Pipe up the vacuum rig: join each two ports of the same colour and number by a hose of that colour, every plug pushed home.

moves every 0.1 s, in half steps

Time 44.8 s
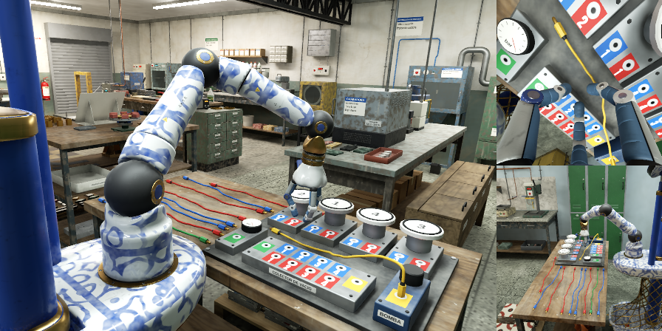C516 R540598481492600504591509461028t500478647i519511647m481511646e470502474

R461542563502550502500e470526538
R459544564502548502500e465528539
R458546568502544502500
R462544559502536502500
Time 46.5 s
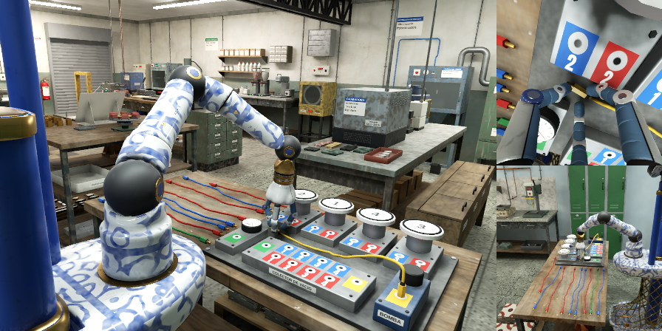C516 R525617502494599509567511427027t500478647i517511646m481511646e460512486

R498522502
R499520504i506500502
R502516502500500502500i510500503
Ri511500504
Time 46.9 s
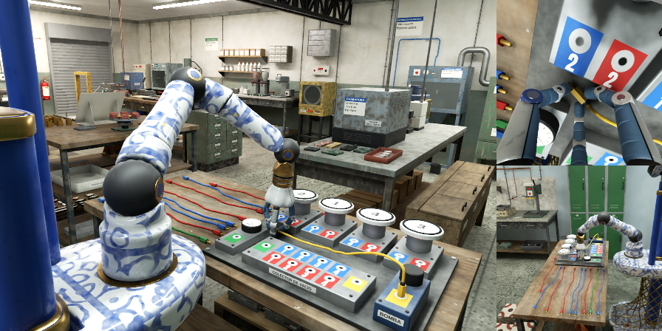C516 R524619502493599509568511427025t500477647i512510644m481511646e460513487

R503510505t500501499i513501504
Rt500502499i514501504
Ri516501504
Ri517501504m499500501
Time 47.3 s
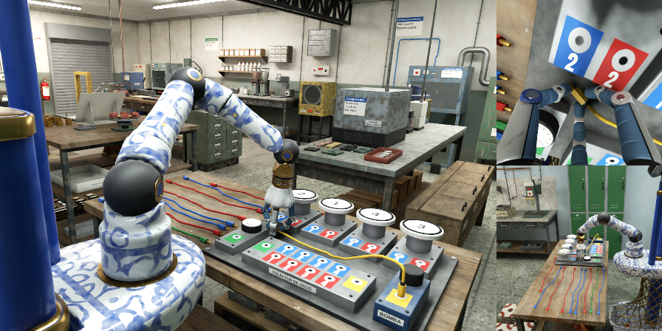C516 R524619502494599509567511427025t500477647i513511645m481511646e460513487

Rt500501500i514499504
R503506505i503497502m503498501
R505502505t500499500i500497501
Ri498496501m504498500
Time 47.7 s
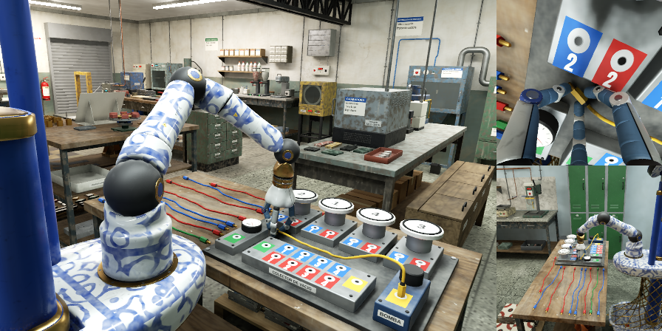C516 R524619502493599509567511427023t500476647i511510646m482510647e460513486

R501502504t500502499i502498500m502499499
Rt500505499i499496498m505498498
hold
hold
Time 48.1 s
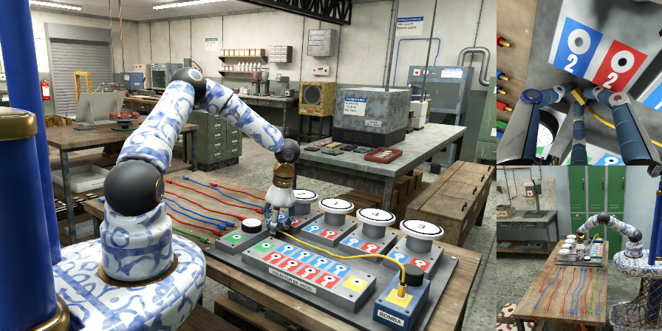C516 R524619502493599509568511427022t500477647i511510646m483509647e461513487

hold
R504500503507506507500e517502497
R504500499519516517500
R507500495532522528500
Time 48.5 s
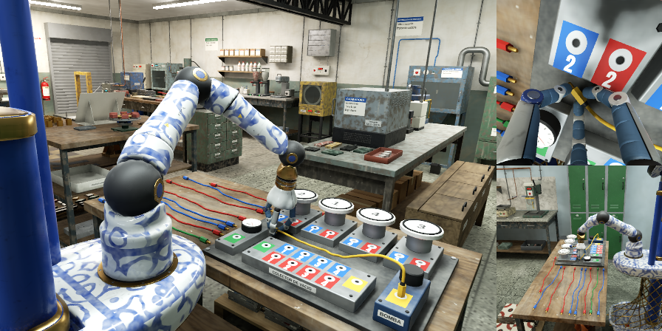C516 R524619503486597518561523424020t500478647i511508645m484508646e464512485

R507500493543524533500e585492461
R507498493549522534500i498499500m503500499e592500458
R506498491551520533500e594510457
R506498491548514528500i496499498
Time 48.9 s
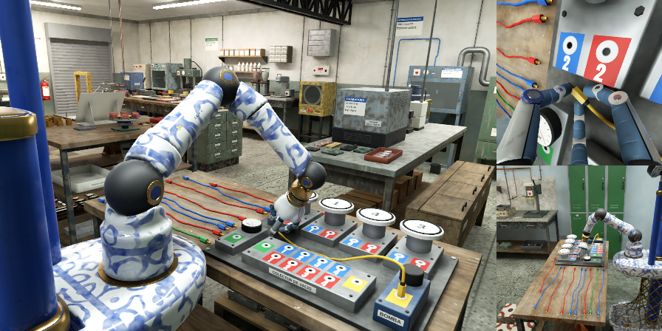C516 R525619502470580552540560431020t500479647i513508647m485509646e482512477

R507498493544508526500i496499498
R505498495532502517500i496499498
Ri498498499
Rm502499499
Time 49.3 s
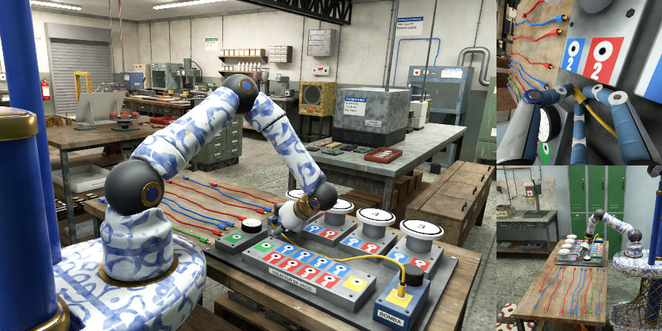C516 R525618502464566565533575442018t500481646i512507646m485509646e494516471

hold
hold
Rt500503499i495498498m505497498
R500496500t500504498i494497497m507496497
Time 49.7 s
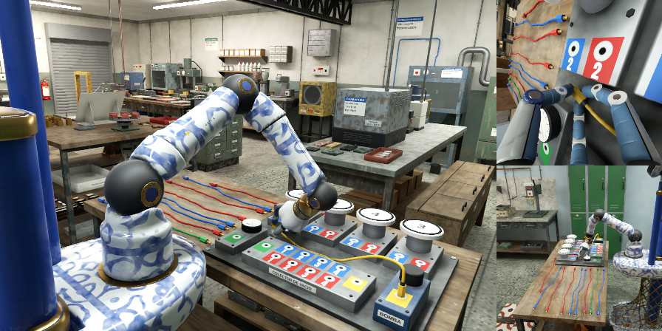C516 R525618501464566566532575442016t500482646i512506645m485508646e494516471

R500490500t500504498i493496496m508496496
R500482500t500505498i491496495m509496496
R500478500t500505498i489495494m510495495
R500476500i489496494
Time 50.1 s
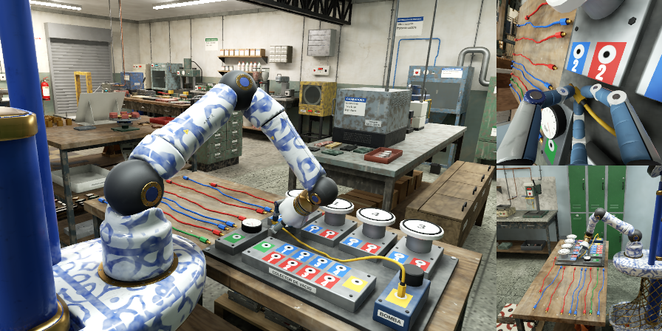C516 R525614502464566566532575442013t500484645i511505645m487507645e493514471

R500480498
Rm510496495
Ri489497495
hold
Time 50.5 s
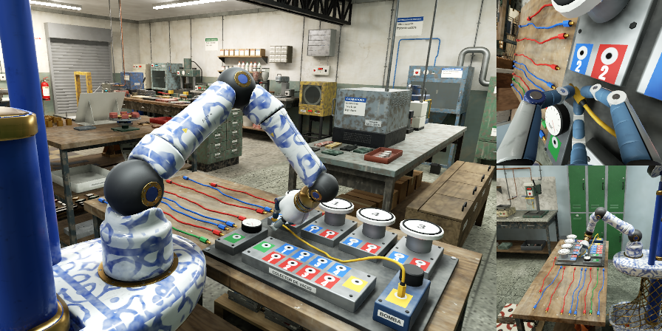C516 R525612501464566566532575442013t500484645i511505645m487507645e492512470

hold
R500496498t500509496i484494491m516493491
R503488492t500510495i482493489m517493490
R511478480498500500500m518493490
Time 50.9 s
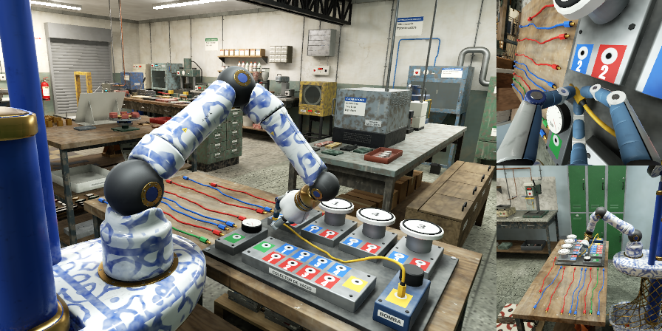C516 R526611500464567565532575442011t500485644i511504645m487507644e492512469

R522470465492498497500
R530464450484494489500t500508496i482494489e485478491
R536462441474492484500e474474498
R537462437465490478500t500509496i480493488m518492489
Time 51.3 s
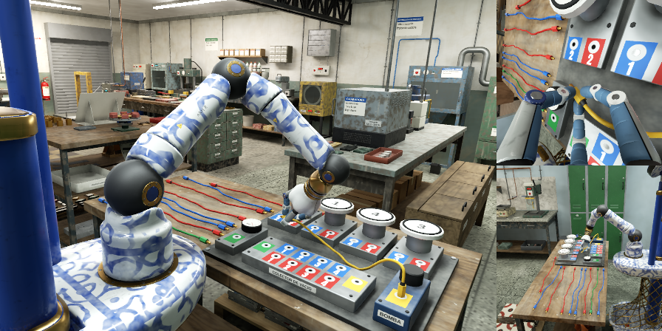C516 R532604489468578554541563434011t500485644i511504645m487507644e489507467

R537464435462488473500t500511494i478492485m521490486
R537466435458488469500t500513493i475490483m524489484
R534472439458488469500t500514492i474490481m525489483
R530476440458488469500e450488520
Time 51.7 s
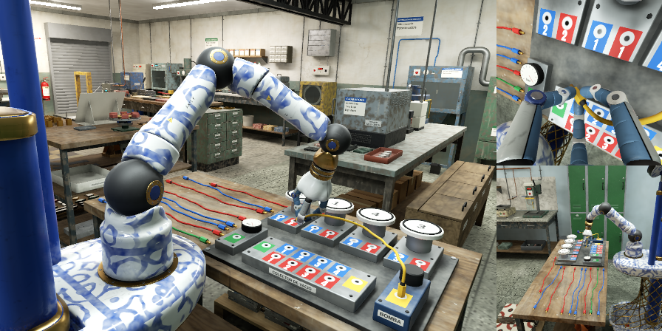C516 R540598475483595527557532424010t500486643i510504644m488507644e480501468

R530480440458490469500t500513493e449496526
R530482438459490467500e449500528
R531488436459488467500
R529494434459488467500i474491481
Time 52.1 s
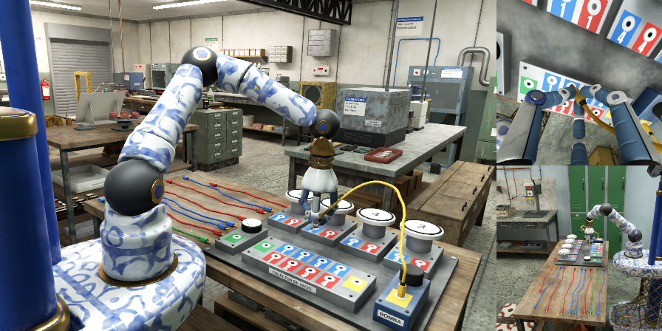C516 R547594461505600498566496425010t500486643i510504644m488507644e471501473

R529500432459490465500
R532506428461490465500
R535512425461490465500
R537520423463492466500
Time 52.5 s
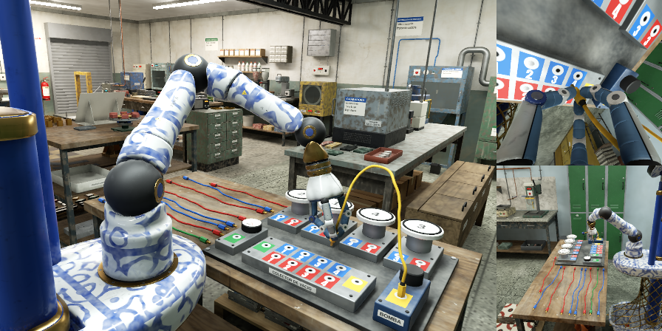C516 R555596445529592473566460436010t500486643i510504644m488507644e464505479

R537526423467492468500i473492481
R534530429472492473500
R528530440479494478500
R519528459486496486500t500512494
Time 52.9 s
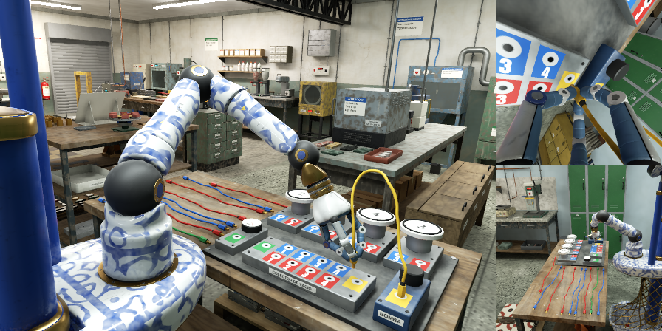C516 R562601431546580460560439447009t500487643i510505644m488507644e467511484

R512522474m525490483
R508514487
Rt500505497i479496488m519494489
Ri480496488
hold
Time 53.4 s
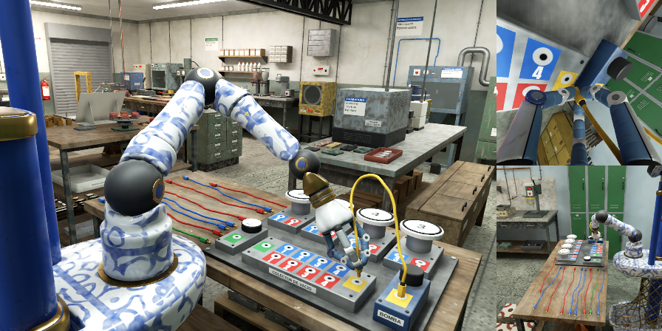C516 R563604429547578459559438449010t500486644i510505644m488507644e470513483

hold
R500500500504500503500t500505498i479496488
R500502500507500507500
R502504500511500510500
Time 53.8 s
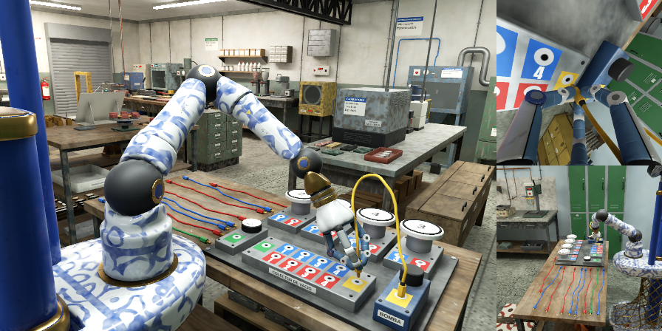C516 R563604429545581461561441447010t500485644i510505644m488507644e471511482

R502504500512500512500
R502506498510500512500e524488480
R502510498509500510500
R502512500507500507500
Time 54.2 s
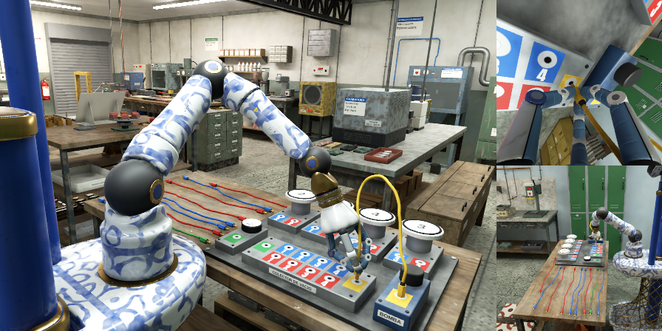C516 R564606429538586467565449443010t500486644i510505644m488507644e476508477

R500512500
R500510500
R500510500i478497487
hold
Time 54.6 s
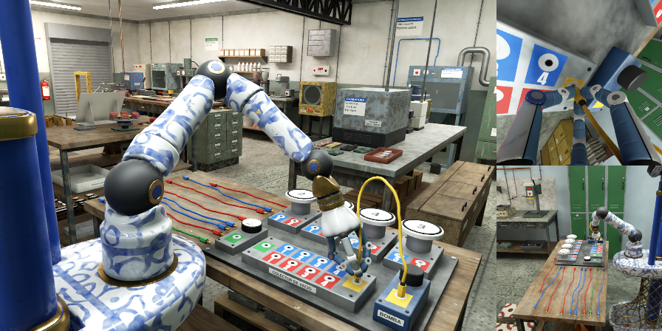C516 R564608429538587468565451443010t500486644i510505644m488507644e478508476

Ri477495486m521493488
Rt500507496i475493483m523491485
Rt500510495i473492481m526490483
Rt500510494i472491479m527489481
R500506500502500502500t500520488i463485466m536483469
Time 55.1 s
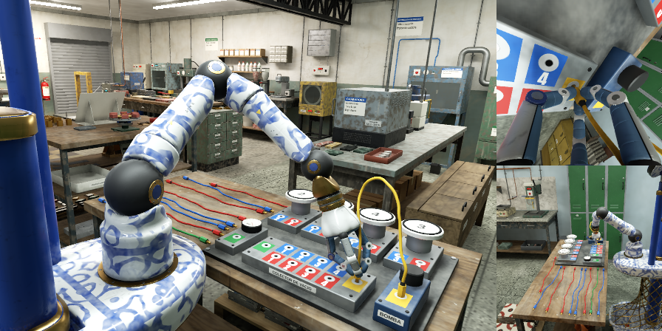C516 R564608429538587468565451443009t500487643i509505644m488507644e478508476

R500510498507500507500t500521486i462484462m538482465
R502512498510500512500t500521486i462484462m538482464
R502516498510500514500
R502518500510500514500t500520487
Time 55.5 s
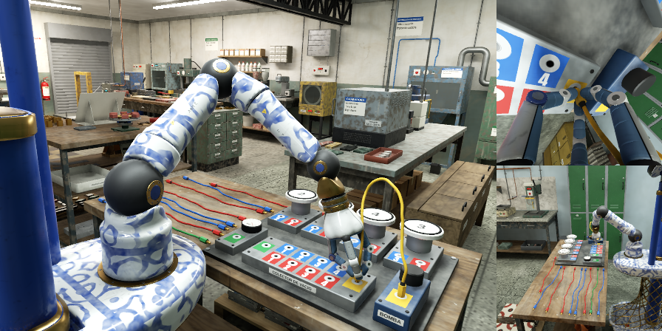C516 R564610428532591473568458440008t500489642i509506643m488507643e482507473

R500518500512500512500t500519488i462483462
R500522500511500510500i463484464
R498524500t500523483i466480466m534479468
R498526502
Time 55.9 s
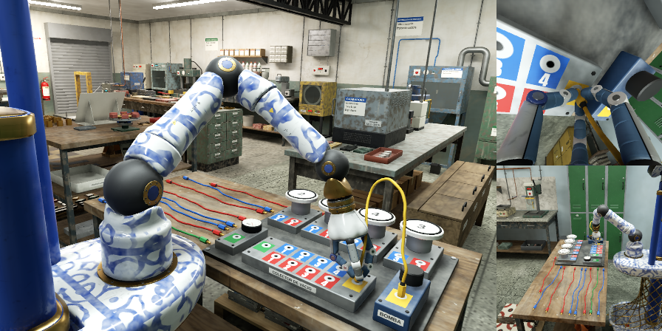C516 R564611428527594478570465438007t500490641i509506643m489508643e486506469

hold
hold
hold
R498508502500500502500t500516490i474485479m526484480
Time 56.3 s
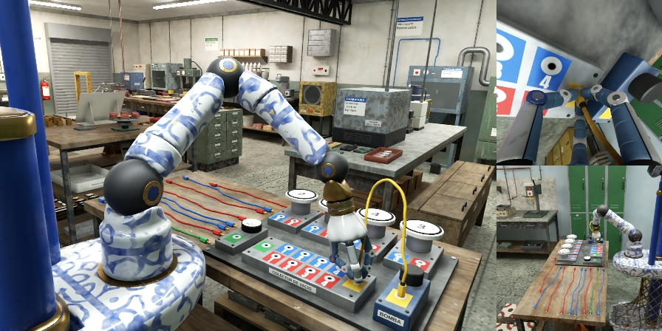C516 R564612429527594478570465438007t500490641i509505643m489508643e486507469

R498500502t500505498i491495496m509495496
R498496502t500499500i499500500m500500501
R498492502i500501500m499500500
R498488502502500502500t500499499i500500499m500500499
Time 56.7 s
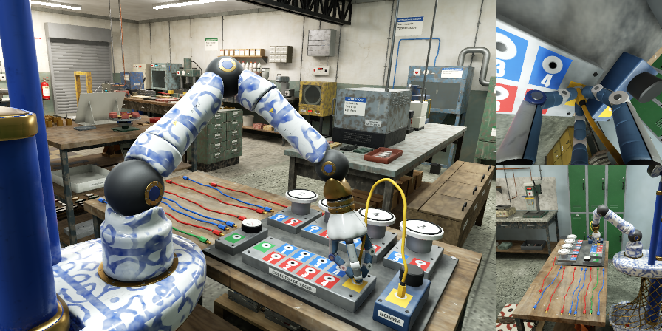C516 R563611429526594478571466438012t500488642i512507645m486509645e485506469

R495482503503500505500
R491474507509500510500
R486466514512500516500t500499500i499500498m501500498
R474456522517500521500t500492503i507504500m495502500
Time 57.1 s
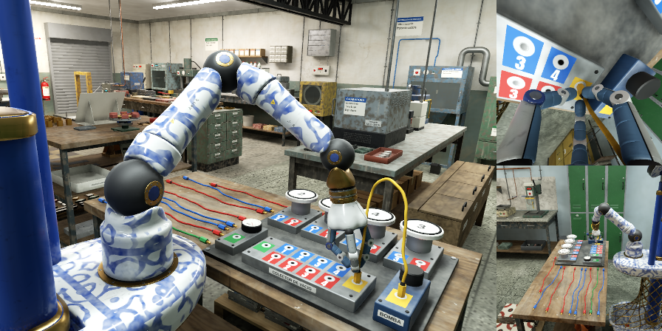C516 R561605431518597484573476436013t500487641i511507643m487510643e484503467

R462450532518500523500t500489504i511506502m492504502
R448440546517500521500t500489504i511506503m491504503e462464484
R432436558512496516500t500492502m494502502e438460492
R425452563507480509500t500495501e427458490
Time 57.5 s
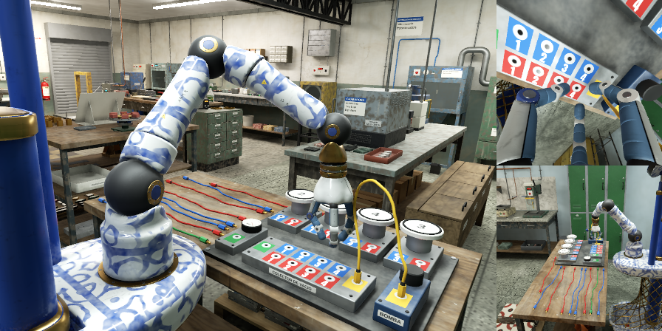C516 R549593442506600495577492437036t500474646i523513646m478513646e476495463

R425474561503462507500t500497501i502501501
R432488554501450504500m499501501
R439492549499446504500
R444494544499444504500
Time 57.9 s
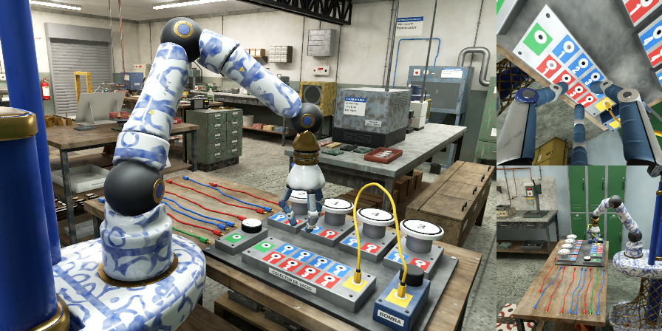C516 R535590453505600497595494468040t500472646i524514647m476514647e463487458

R448496542499444504500
R453498539497444504500
R453498537497444504500
R456498533497446504500
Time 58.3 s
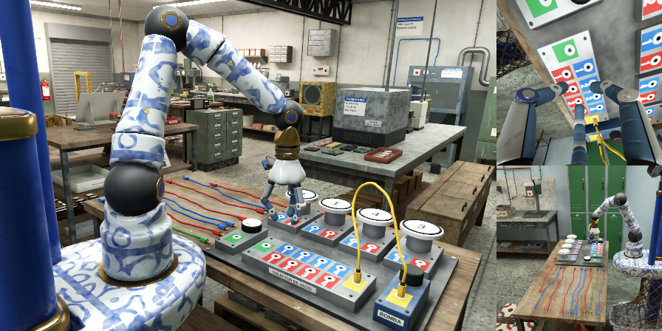C516 R525590461504600497600496509040t500472646i524514647m476514647e456482452

R458498532497446506500e481490483
R458500532497444506500e484492487
R460500534497444506500
R460500532497444504500
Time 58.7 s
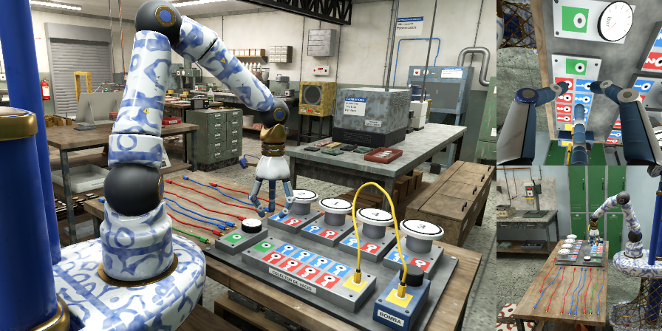C516 R516590468502600496588500548040t500472646i524514647m476514647e452480448

R461502530495446503500
R461502530495446505500
R461502530495444505500t500502500i497499500m503498500
R461502530497444506500t500505500i496498500m504497500
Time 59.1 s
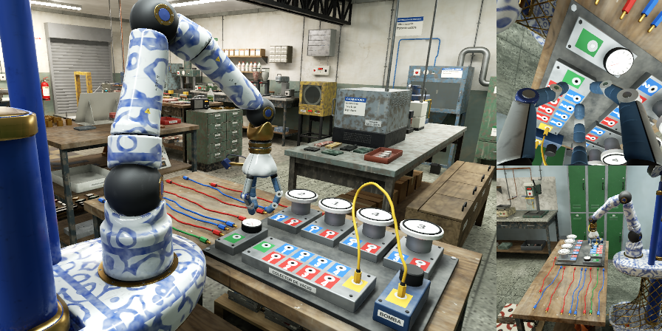C516 R508590474502600493561504579037t500473646i523513647m477514647e451479446

R461504528497444506500i496497500m504497500
R461506528497444506500t500503499i495497498m505497498
R461508530497446504500t500512495i483490492m517490492
R461510530497446504500t500504499i495497498m505497498
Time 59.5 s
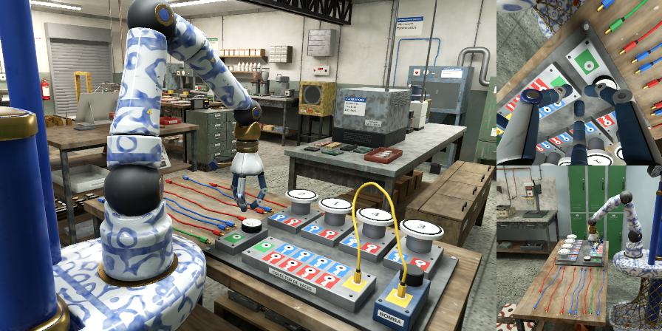C516 R500592481502600491525508597014t500482644i512507643m488507643e449479445

R459512528497444504500t500509497i490494495m510494495
R461516528497444504500t500494503i509505504m491505504
R459518528497444504500i508505504
R459522528497444504500e487506516
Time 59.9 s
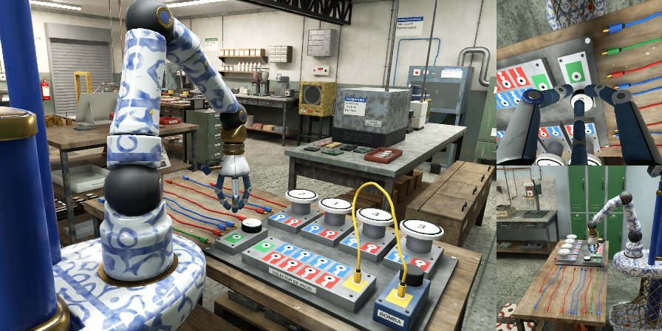C516 R491595487503599490484511598024t500479646i517510646m483510646e448479447

R457526527500444502500e485508518
R457530527500446502500
R455534527500446502500
R455540527500446500500
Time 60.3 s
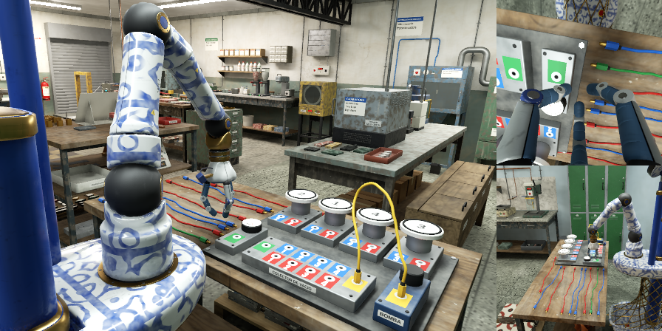C516 R482602493506599491446511584028t500478647i519511646m481511646e445481451

R455544527500448500500
R460544524500456500500
R468542519500468500500
R480534511500482500500
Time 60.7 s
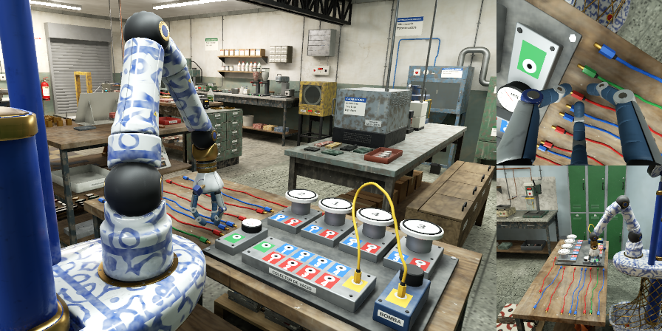C516 R474611497509599492425512565028t500478647i519511646m481511646e443485458

R489526506
R496514501502498500500
R500504500
hold
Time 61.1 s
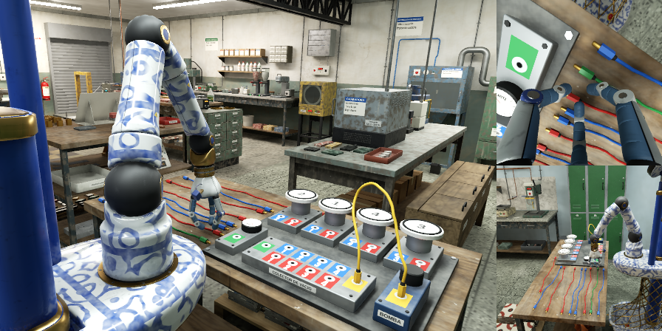C516 R473614498510599493424512563028t500478647i519511646m481511646e443486460

hold
hold
B506502500
B516505500
B527507500
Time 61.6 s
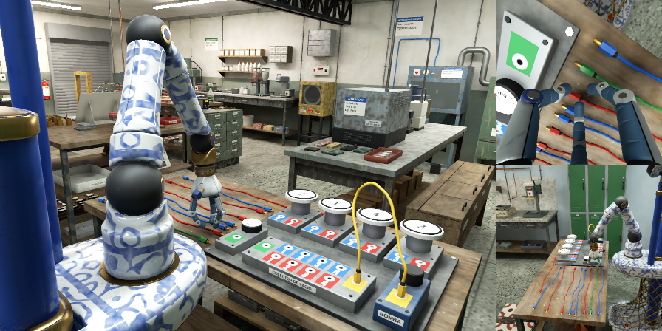C516 R474614500510599493424512563028t500478647i519511646m481511646e444486463

B532509499
B532509499
B526507499
B516504500
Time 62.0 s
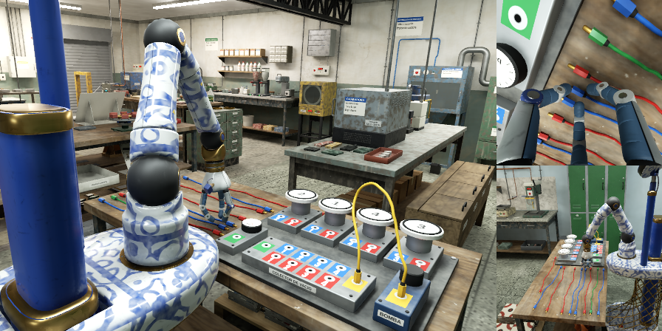C516 R480614513509599493424512564028t500478647i519511646m481511646e450486475

hold
hold
hold
hold
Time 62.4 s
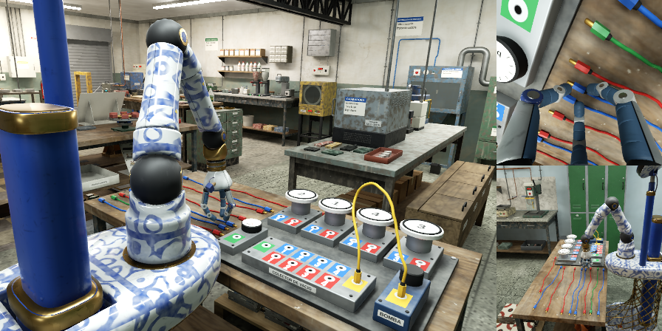C516 R481614513509599493424512564028t500478647i519511646m481511646e450486476

hold
hold
R502504500
R506510503
